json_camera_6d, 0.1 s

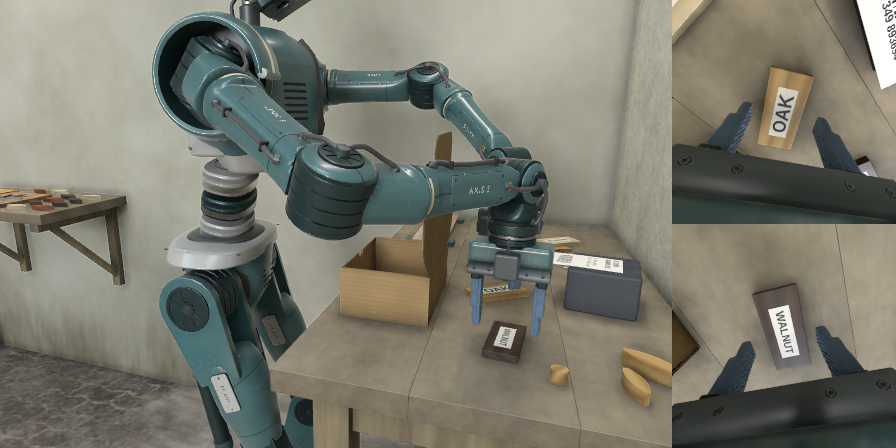R 252 143 705, 1 97 23, 89 10 -45, 72. L 311 97 894, 1 97 23, 27 22 -94, 72. Base. Camera 346, -1 -97 -23
{"right": {"position": [0.252, 0.143, 0.705], "rotation": [0.457, -0.207, 0.865, 0.889, 0.100, -0.446], "gripper": 0.072}, "left": {"position": [0.311, 0.097, 0.894], "rotation": [0.962, -0.072, 0.265, 0.274, 0.220, -0.936], "gripper": 0.072}, "base": [0.000, 0.000, 0.000]}

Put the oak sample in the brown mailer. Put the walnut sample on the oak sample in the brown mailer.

{"right": {"position": [0.252, 0.164, 0.709], "rotation": [0.458, -0.208, 0.864, 0.889, 0.098, -0.448], "gripper": 0.072}, "left": {"position": [0.311, 0.118, 0.899], "rotation": [0.962, -0.074, 0.264, 0.274, 0.218, -0.937], "gripper": 0.072}, "base": [0.000, 0.000, 0.000]}
